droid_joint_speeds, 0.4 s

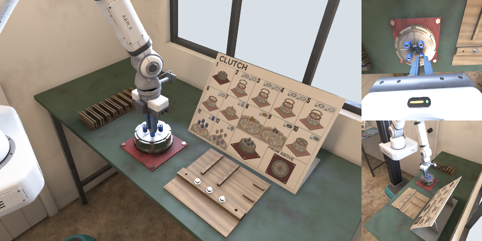R joints 5 36 121 1 23 160, 506 -37 110, 0 0 -100, 25 -97 0, 11. Torso joints 591. Camera 188 -643 672, 45 64 -62, 82 -57 1

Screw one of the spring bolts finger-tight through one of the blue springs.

[0.00, 0.00, 0.01, 0.00, -0.01, 0.09, 0.77, 0.000]
